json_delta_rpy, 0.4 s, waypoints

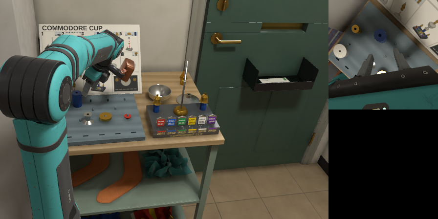R 603 45 892, 13 37 -92, 94 -33 0, 53. Camera -502 -244 1590, 82 0 -57, 5 -100 8

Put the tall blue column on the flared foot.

{"arm": {"position": {"x": 21.3, "y": 58.9, "z": -9.2}, "rotation": {"roll": 0.6, "pitch": -0.2, "yaw": 0.0}}}
